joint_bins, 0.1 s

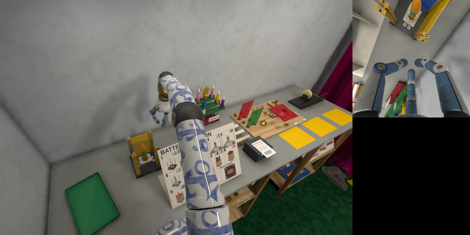R joints 19 61 11 43 -2 77 -14, 680 -130 232, 4 14 -99, 100 1 4, 19, tips 0 -18 146, 15 9 146, -15 9 146. Torso joints 581. Base. Camera 15 116 858, 68 -34 -65, -45 -89 0

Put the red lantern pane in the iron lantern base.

128 127 128 129 128 127 128 33 128 128 128 128 128 128 128 128 128 128 128 116 128
